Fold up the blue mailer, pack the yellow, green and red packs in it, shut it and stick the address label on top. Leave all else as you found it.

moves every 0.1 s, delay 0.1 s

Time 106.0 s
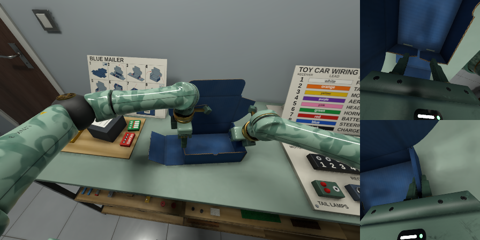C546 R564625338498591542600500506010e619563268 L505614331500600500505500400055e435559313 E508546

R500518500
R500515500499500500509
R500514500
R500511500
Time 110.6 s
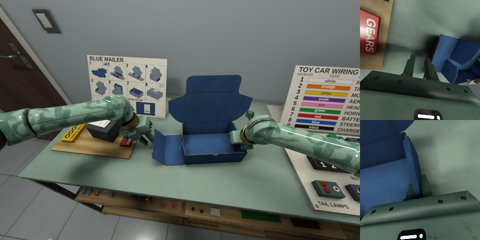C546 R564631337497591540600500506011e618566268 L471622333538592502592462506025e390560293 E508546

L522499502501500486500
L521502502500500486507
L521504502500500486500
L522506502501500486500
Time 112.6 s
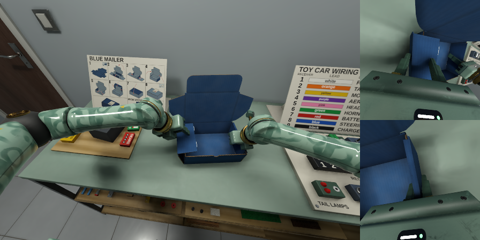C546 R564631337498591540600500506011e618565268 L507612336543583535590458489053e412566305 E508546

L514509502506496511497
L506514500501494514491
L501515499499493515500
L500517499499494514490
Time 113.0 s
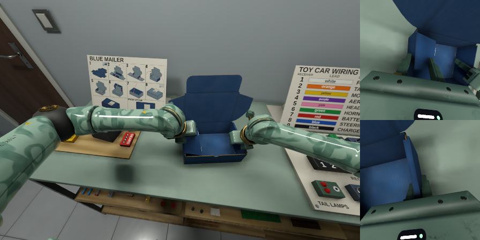C546 R564631337498591540600500506011e618565268 L510616336526587542596474494044e422565309 E508546

L498516500499494512500
L499517498498495510490
L497513499499496509500
L497514498498497507490
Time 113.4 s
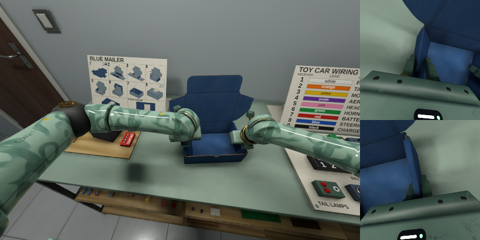C546 R565631337498591540600500506011e618565268 L509621336504590543600494503027e434564311 E508546

L495513499498497505490
L495511499498498503490
L496508499498499502491
L498506500498500500493
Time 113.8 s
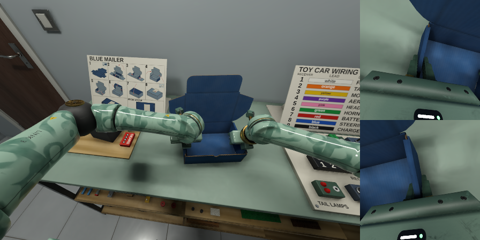C546 R565631337498591540600500506011e618565268 L507623336498590543600500506012e436563312 E508546

L499506500499500500494
L500505500499499500495
hold
hold
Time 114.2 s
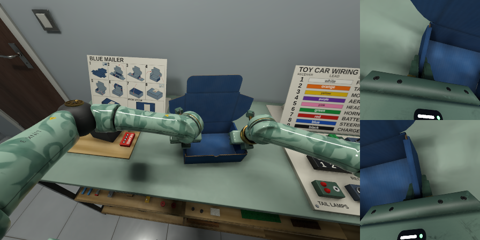C546 R565631337498591540600500506011e618565268 L506623336498591542600500505008e435564312 E508546

hold
hold
L500505500499499500500
hold
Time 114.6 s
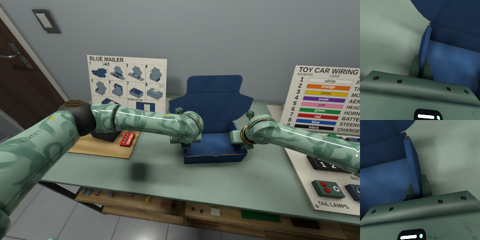C546 R565631337498591540600500506011e618565268 L506623336498591542600500505008e435564312 E508546

L500505500499499500509
L500508500
L500513499
L499517499499499500509
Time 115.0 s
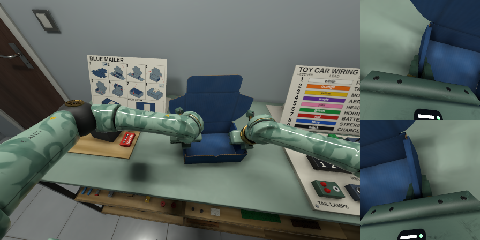C546 R565631337498591540600500506011e618566268 L506624336497591542600500505010e436564312 E508546

L500519500
L500516502
L500515502499500499509
L500514502
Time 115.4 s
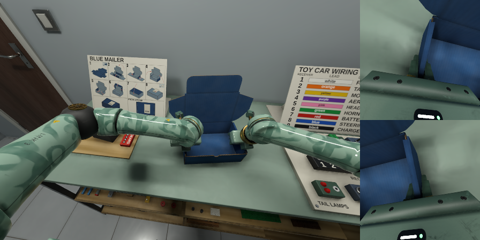C546 R565631337498592540600500506010e618565268 L506628335497591542600500506011e436567311 E508546

L500511501
L500512501
L500512501
L500512502501500500500
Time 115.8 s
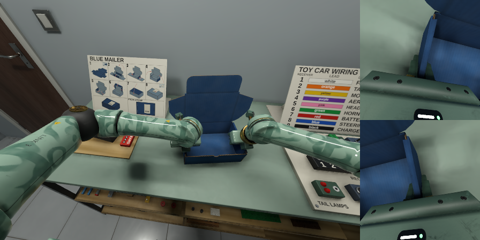C546 R565631337498592540600500506010e618566268 L506629335498591541600500506011e436567311 E508546

hold
hold
R499509501502500501490 L499512502501500500490
hold
hold
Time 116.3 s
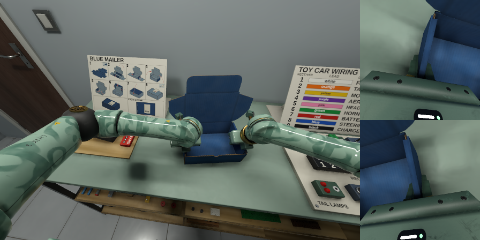C546 R565631338498592540600500506010e618566268 L506629335498591540600500506011e436568311 E508546

hold
hold
R498508501502499502521 L500511502502500500521
R498503501 L501505502
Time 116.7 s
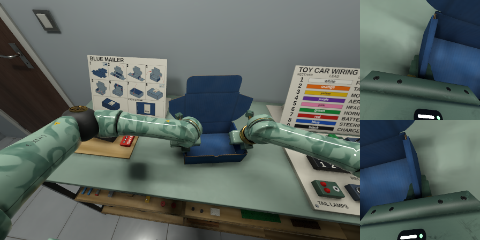C546 R565631338499591540600498506009e618566269 L506629335498592540600500506010e436568311 E508546

R500496499502500502500 L500496501
R501480495 L500479497502500501500e500484505
R501463490 L500464491
R501456486e512475494 L500457487
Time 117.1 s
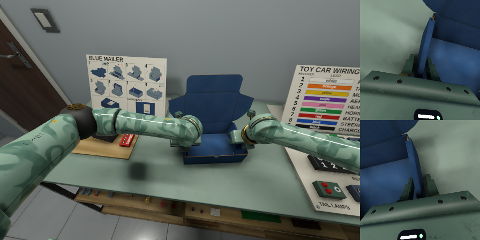C546 R564627335497591541600500506030e619563266 L506625333498591540600500505030e435564310 E508546

R502459486 L499459487
R505471491500502496500 L497471490500498504500
R508484495500504492500 L494485494499496508500
R510496498500505489500 L490496497499495511500
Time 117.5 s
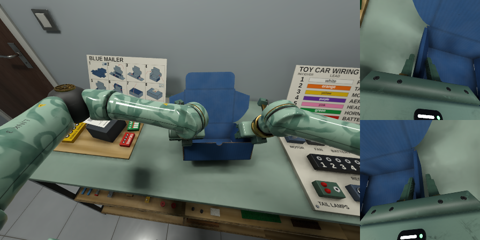C546 R565610331500591542600498505030e623554265 L506609329496591542600502506030e436552314 E508546

R510503499501506488500 L489502498499494513500
R507504500501504492500 L492504499499496509500
R506504500500502496500 L495504500
R505505500 L496505500
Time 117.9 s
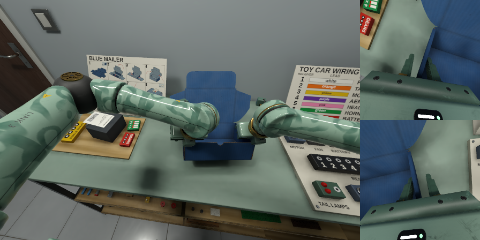C546 R567610330514589542599485499032e620553268 L503608328480590540598516512032e443547314 E508546

R505506500 L496506501
R505506501 L496507501
R505506501 L496507500
R505506500 L496507500
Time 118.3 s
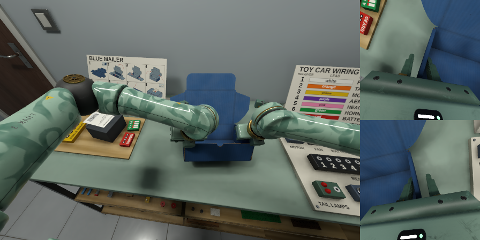C546 R568612330515590542599485498031e620554269 L503611328480590540598516512031e443549314 E508546

R505505500 L496506501
R505504500 L496505501
hold
hold
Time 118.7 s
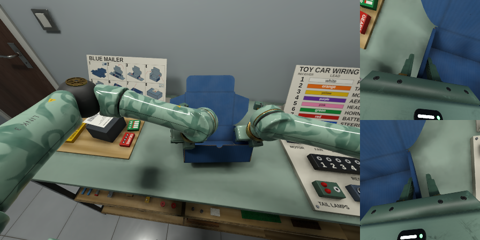C546 R568614330515590542599485498031e620555268 L503613328480590540598516512031e443550314 E508546

hold
R504501499 L497502499
R503502497 L498504497
R503504494 L498506494
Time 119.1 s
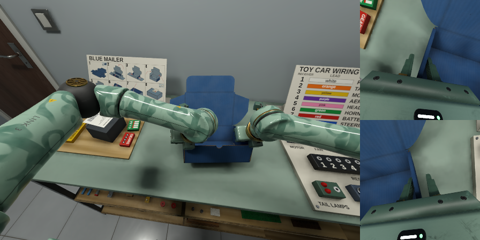C546 R568615330515590542599485498031e620555268 L503613327480590540598516512031e443550314 E508546

R503506492 L497507492
R503506492 L497509492
R503507494 L498510494500499501500
R503507499 L498510498
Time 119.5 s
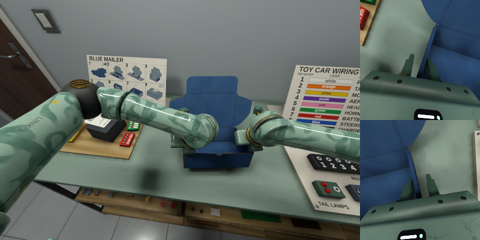C546 R568617327515589542599484498031e621557267 L504616324480589540598517512031e445552314 E508546

R503507504 L497509502
R502505511 L497508508
R502504516 L497507513
R502502519 L498504515
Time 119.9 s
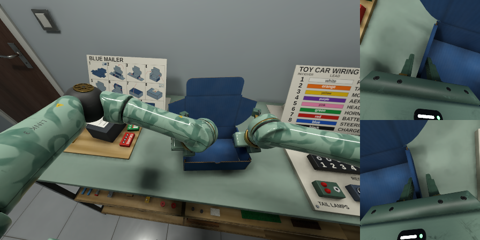C546 R568620329515589542599484498031e619558268 L504619325479589540598517513031e444554313 E508546

R503500519 L498502515
R502500514 L498502511
R502500508 L497502507
R502499504
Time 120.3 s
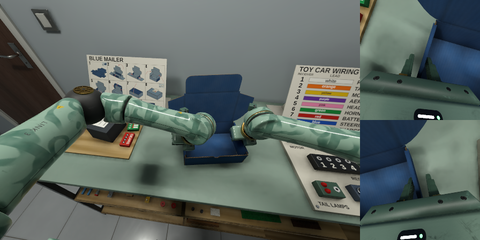C546 R568620336516589542599484498030e616559271 L504620331479589540598517513030e444555313 E508546

hold
hold
R499498500 L502500500
R495494498 L506496500
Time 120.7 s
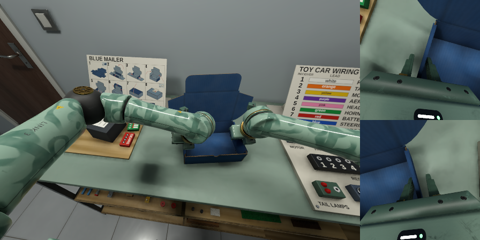C546 R567620337516589542599483498030e616559272 L504620332479589540598517513030e444555313 E508546

R496479490 L505479496e504488502
R500467482 L501464491e500476503
R506475483 L494472491
R511491491500501500500 L489489494
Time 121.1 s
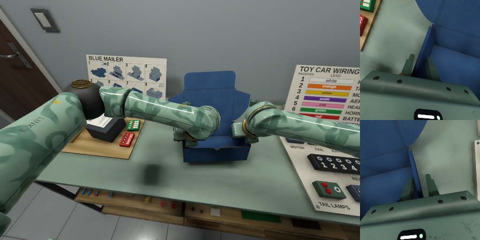C546 R566612332516589542599483498030e618555271 L505611330479589540598517513030e445549314 E508546

R509500498 L491500498
R507503500 L494503501500500501500
R506504500 L495505500
R506505500 L495506500
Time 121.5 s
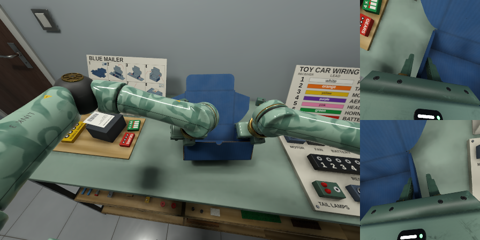C546 R568611330515590542599485497032e620554268 L503609328481590540598516511032e443548314 E508546

R506506500 L495507501
R506507500 L495507501
R506506500 L495507501
R506505500 L495508501
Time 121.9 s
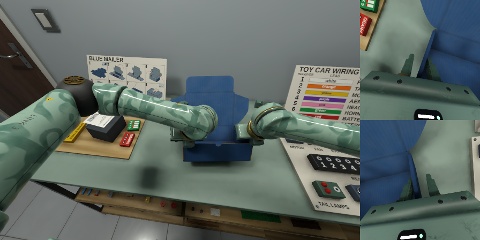C546 R568613330514590542599485497032e620555268 L503611329481589540598516511032e443549314 E508546

R506505501
L494507503
hold
hold
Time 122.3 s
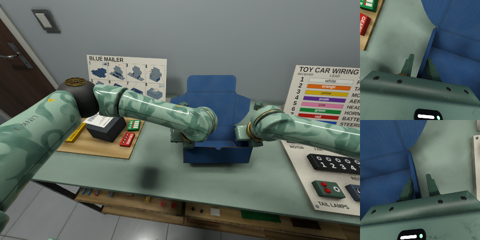C546 R568615330514590542599485498032e620556268 L504612329481589541598516511032e443550314 E508546

R506500500 L495503500
hold
hold
R505502499 L497502500
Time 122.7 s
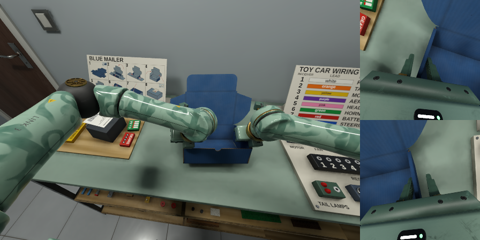C546 R568615330514589542599485497032e620556268 L503613329481589541598516511032e443550314 E508546

R504503497 L498502498
R504504495 L498504495
R504505493 L497507493
R503507494 L497510493
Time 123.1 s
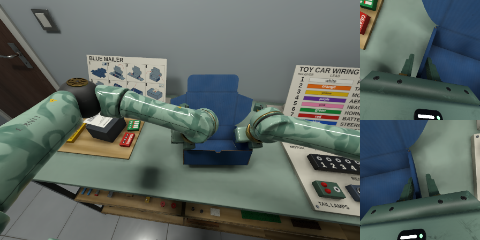C546 R568616329515589542599485497031e620556268 L504613327480589540598517512031e444550314 E508546

R503508496 L497511495
R504507502 L497510500
R504505509 L498508506
R503503515 L498505510
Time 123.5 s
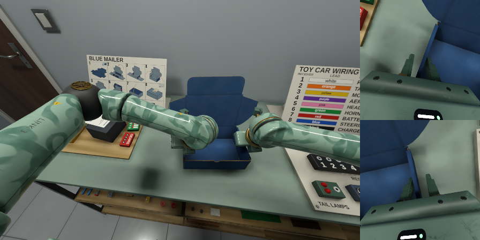C546 R568619328515589542599485497031e620558267 L504617326480589540598517512031e444552314 E508546

R503502517 L498503512
R503501515 L498503512
R503500511 L498503509
R503500506
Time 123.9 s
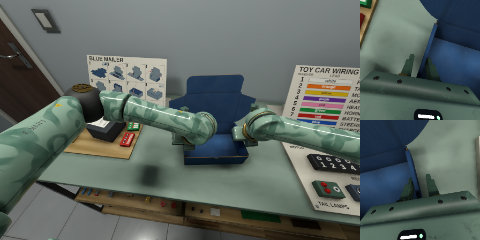C546 R568620335516589542599484497031e617559271 L504618331480589540598517512031e444554313 E508546

L497502502
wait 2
L497502500
R502499501
R500499500 L500502500
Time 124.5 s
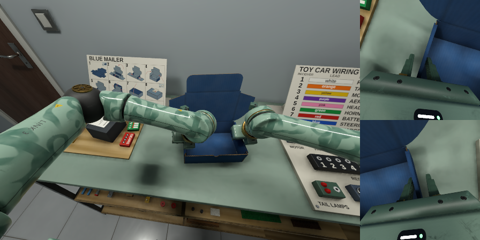C546 R568620336516589542599484497031e617559271 L504618331480589540598517512031e444554313 E508546

R498499500 L502501500e504504499
R496499500 L503501500
R496499500 L504500500
hold
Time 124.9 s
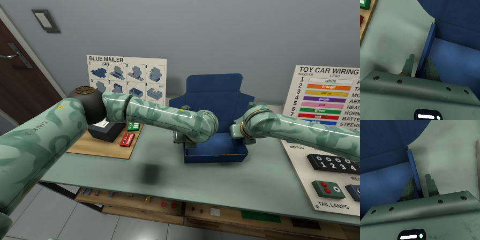C546 R567619336516589542599483497030e616559271 L505618331479589540598517513030e445555313 E508546

hold
hold
R499507499502500503503 L500508510503503497503
R498515500505499507500 L501516519505506493500
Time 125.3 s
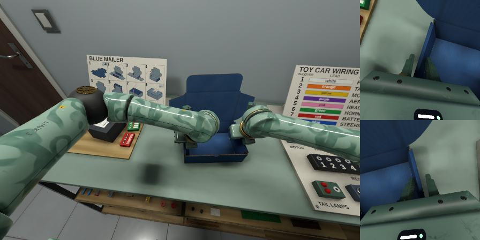C546 R566621336515589543599485497033e616560271 L506619333481589542598515511030e445556313 E508546

R499517503506497508500e509510487 L500518516506506492500
R500514505505496508500 L499515510506505493500
R504508504503498505500 L496508505504503495500
R507502501 L493501502
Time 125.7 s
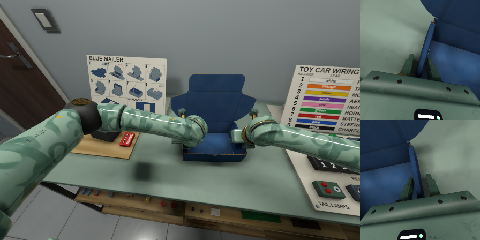C546 R567626338504587549600496500033e619563266 L506625338493587549600505505033e438563311 E508546

R507500500 L493499500
R504500500 L496500499
R503502500 L497503500
R502505500 L497505501
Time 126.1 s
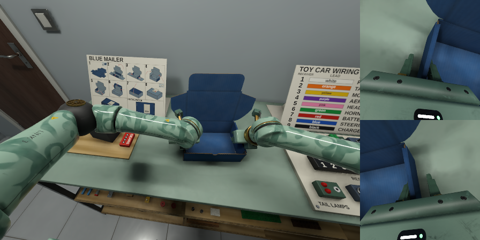C546 R568626338503587550600496500034e620563265 L504625338494587549600504504034e436563311 E508546

R502507499 L498506500
R502508499500500499497 L498507500
R502508500 L498507500
R502508500 L498508500
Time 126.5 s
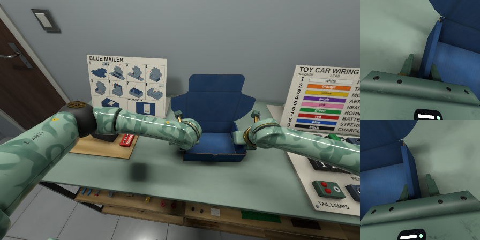C546 R568628338503587550600497500032e620564265 L504627338495587550600504504033e436564311 E508546

R502509500 L498509500
R502510500 L498510500
R503510500
L498509501
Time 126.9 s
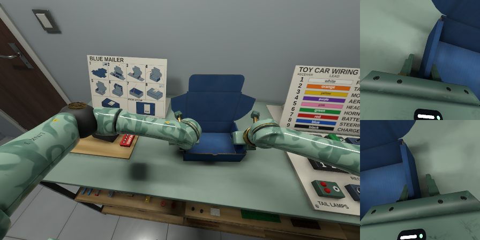C546 R568629338503587549600497500031e620564266 L504628339495587549600504505033e436565311 E508546

hold
hold
hold
hold
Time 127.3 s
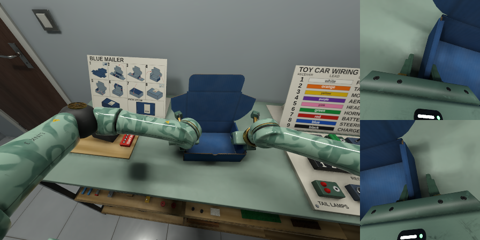C546 R568629338503587549600497500031e620564266 L504628339495588548600504505033e436565311 E508546

R502511501 L498511502
R502513501 L498513502
L498513502
R503513501
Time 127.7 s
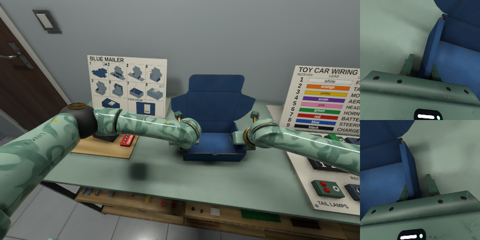C546 R568630338503588548600497500031e620565266 L504628339495588547600503505033e436566311 E508546

R503512501 L498512502
hold
hold
hold
